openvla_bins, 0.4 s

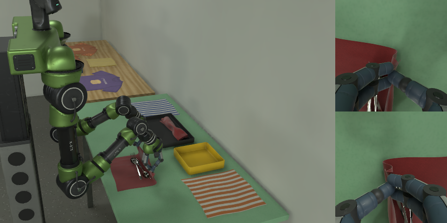R -69 258 1636, -3 91 42, -94 12 -33, 0, tips 0 -4 142, 12 3 144, -12 5 145. L -153 163 1831, -3 90 43, 92 -14 37, 0, tips 0 4 142, 12 -5 144, -12 -6 145. Base. Camera 1014, 3 -90 -43

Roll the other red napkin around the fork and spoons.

116 136 126 129 128 128 0 128 128 128 128 128 128 128 128 128 116 136 126 128 130 129 0 128 128 128 128 128 128 128 128 128 128 128 128
